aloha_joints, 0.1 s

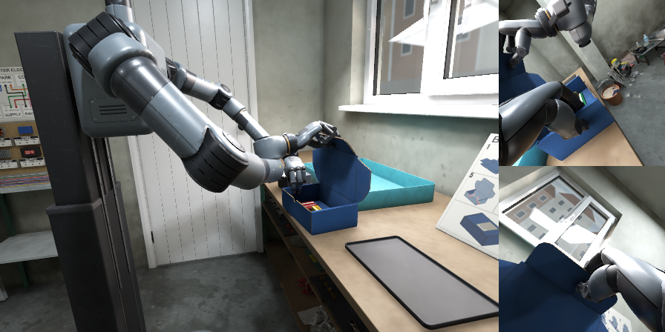R joints 37 29 -70 89 -61 -64 110, 626 26 1048, 87 8 -48, 48 4 88, 0, tips 16 42 123, 24 55 124, 6 55 125, -13 42 57. L joints 56 56 -100 71 -7 46 57, 532 143 860, 0 -30 -95, -5 95 -30, 4, tips 16 -37 123, 25 -59 124, 6 -57 124, -14 -43 57. Torso joints 753. Base. Camera 274 -785 1192, 10 97 -23, 99 -12 -6
[0.985, 0.978, -1.747, 1.239, -0.124, 0.797, 1.000, 0.04, 0.016, -0.037, 0.123, 0.025, -0.059, 0.124, 0.006, -0.057, 0.124, -0.014, -0.043, 0.057, 0.649, 0.507, -1.227, 1.547, -1.060, -1.116, 1.918, 0.00, 0.016, 0.042, 0.123, 0.024, 0.055, 0.124, 0.006, 0.055, 0.125, -0.013, 0.042, 0.057, 0.753, 0.000, 0.000, 0.000]

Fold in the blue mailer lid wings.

[0.981, 0.978, -1.744, 1.238, -0.122, 0.801, 0.995, 0.00, 0.019, -0.063, 0.112, 0.024, -0.045, 0.118, 0.006, -0.040, 0.114, -0.013, -0.043, 0.057, 0.658, 0.473, -1.283, 1.391, -1.325, -1.220, 2.147, 0.00, 0.023, 0.078, 0.101, 0.022, 0.035, 0.115, 0.006, 0.035, 0.112, -0.013, 0.041, 0.058, 0.753, 0.000, 0.000, 0.000]
